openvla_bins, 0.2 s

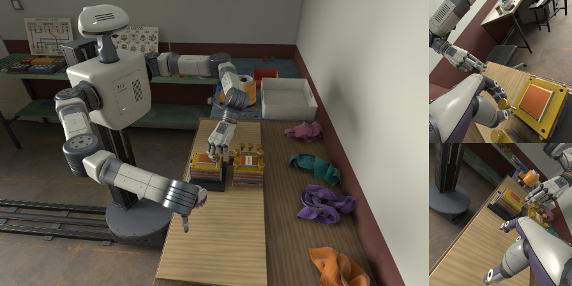R -78 215 814, 2 79 61, 11 -61 78, 96, tips 15 -10 123, 24 103 125, 6 105 125, -10 40 66, -21 39 60. L 11 48 991, 3 81 59, 59 -49 64, 18, tips 16 -30 124, 25 -63 125, 7 -62 125, -10 -43 56, -22 -41 51. Base. Camera 807, -2 -79 -61

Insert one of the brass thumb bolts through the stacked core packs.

128 128 128 128 128 128 255 128 128 128 128 128 128 128 128 128 128 128 128 128 128 128 128 131 130 128 128 128 9 128 128 128 128 128 128 128 128 128 128 128 128 128 128 128 128 128 128
